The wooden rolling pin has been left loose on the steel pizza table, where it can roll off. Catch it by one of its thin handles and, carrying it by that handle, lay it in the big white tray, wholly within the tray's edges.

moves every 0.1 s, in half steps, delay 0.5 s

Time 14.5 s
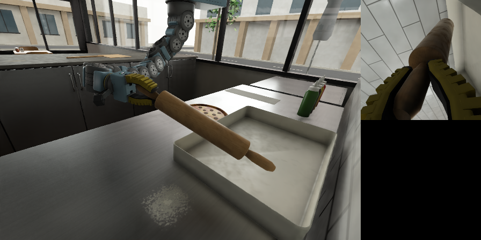C527 R486539358591506459498600509016e441547440

R603496519499474496500
R600496519499474496500
R600498519499474496500e551478458
R593500516499476498500e561486461
R587502514500480500500e563496464
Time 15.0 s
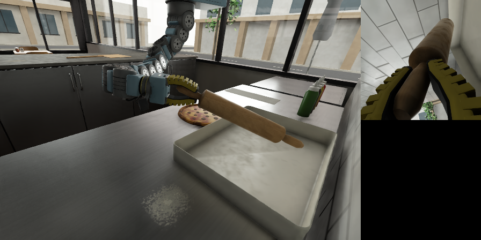C527 R516539364599506485495600508016e454544431

R574514513502484506500e557498473
R551536510506490515500e542496479
R531548505511496522500
R518550504509500523500
R512546503508502521500
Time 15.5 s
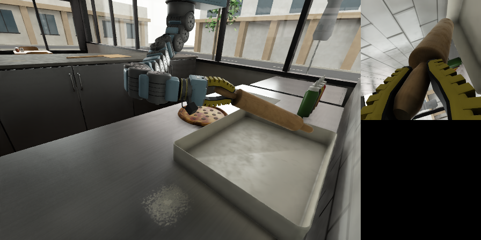C527 R543539369599508510492599507016e468537420

R510544503510504520500
R506536501511504519500
R503530500515506517500
R502520499517508513500
R501512502520510508500
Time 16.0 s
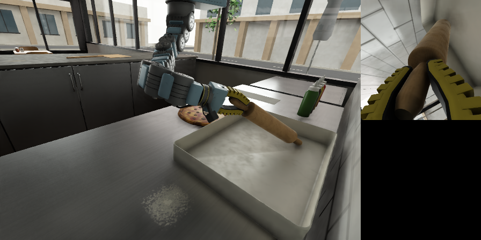C527 R554550371595527517471595512015e479535415

R497506500522512506500
R497506500524512505500
R497506500524512505500
R497504500525512507500
R496504498525514507500
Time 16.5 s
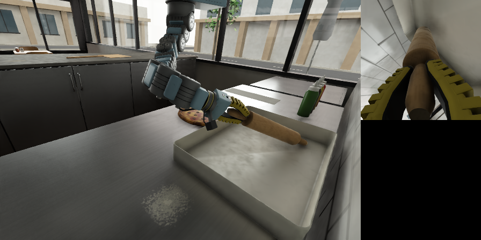C527 R555559371591538516458587526013e483536416

R496504498525514507500e492490503
R496504498526514506500e483470500
R494504499527512507500
R494506502529512509500e485466496
R496504501527514507500
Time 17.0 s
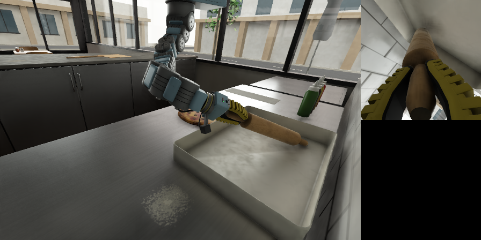C527 R554561371591539515459576551013e482537417

R494506499529514509500
R493512500528516512500
R493516500526518516500
R490520500524518520500
R490524500524516522500
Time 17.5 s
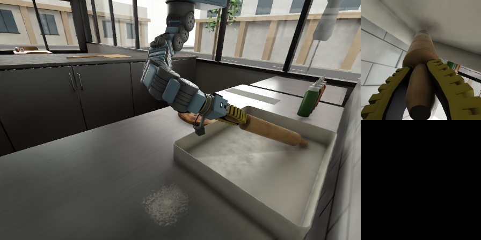C527 R554563371591540513464557574013e479531417

R489522498524514522500
R490524500522512524500
R490524497520510525500
R492526499516508525500
R493526500510506527500
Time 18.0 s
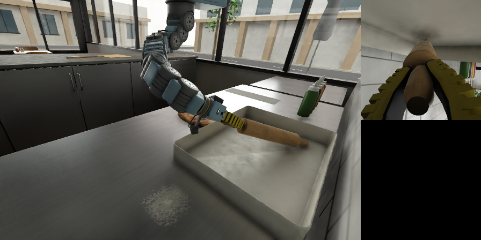C527 R552567371588547509473532591014e477523417

R493528500507504530500
R494526499501502529500
R497524500498500528500e539474496
R497524502499500526500e533486501
R498522501498500521500e528494502
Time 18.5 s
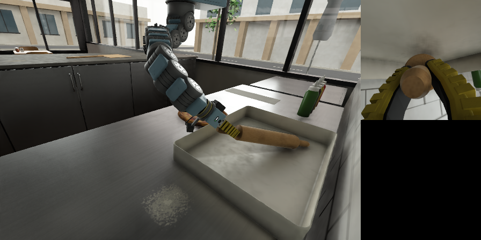C527 R549575371578562510479510597015e480512413

R498520501500498520500e527494500
R498518501498498518500e529494496
R497516500500500517500e528494494
R497516500499500516500e526496496
R498516501498498514500e525500497
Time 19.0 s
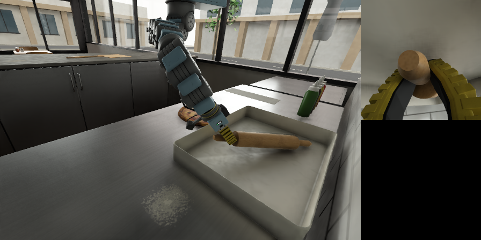C527 R548582371561578509481504598017e489504412

R498512501498498514500e521498502
R497510502499498513500e518498502
R497508502500498510500e518496497
R497508500500498510500e518494497
R499506498
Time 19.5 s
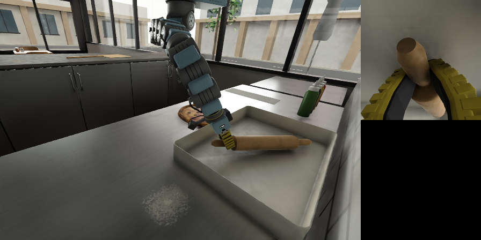C527 R547587370549587508481502598017e495503412

R501502502501498504500
hold
hold
R500500500500500500537
hold
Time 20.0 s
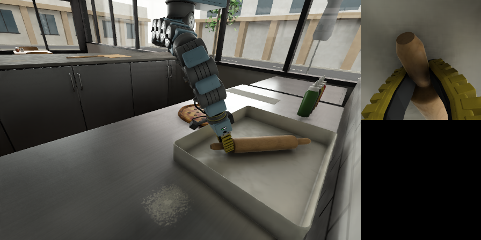C527 R547590370541591507481501598017e499503412

hold
R500500500
R500500500500498500505
R497488500e492500503
R496470501500500500509e484496512
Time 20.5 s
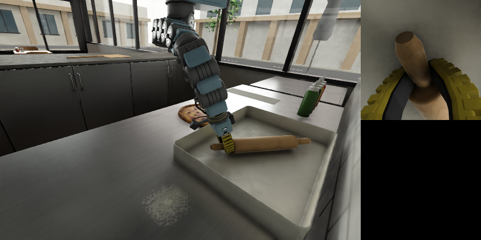C527 R547590370540591508481500598030e500503411

R492450499e478490511
R493434497500500500512
R488426494e475482510
R489426498502500499510
R489424498
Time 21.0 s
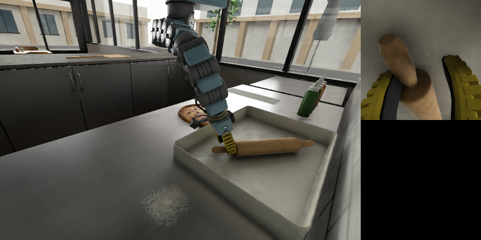C527 R546588371540591508480500598061e500503412

R491430494502500499505
R494448499
R496466498
R497480500e493506497
Re497512500
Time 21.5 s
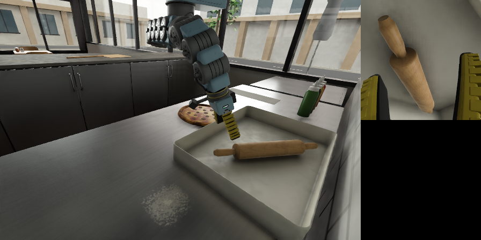C527 R544569370539592507481501598087e494497415

hold
hold
hold
hold
hold
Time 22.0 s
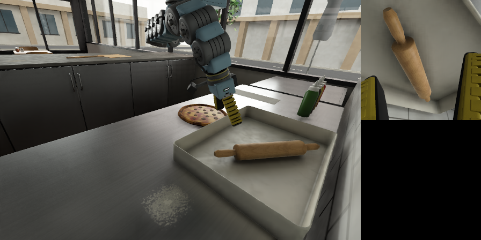C527 R542558370539592507481500598092e492492416

hold
hold
hold
hold
hold
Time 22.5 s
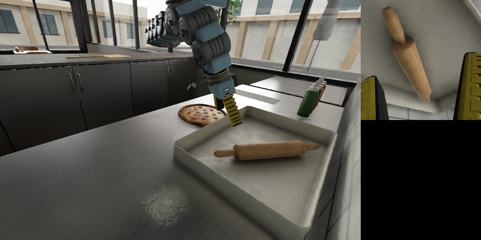C527 R542558370540592508481500598092e491493416

hold
hold
hold
hold
hold
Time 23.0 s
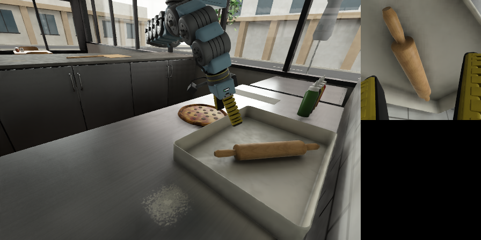C527 R542558370540591508481500598092e491493416

done
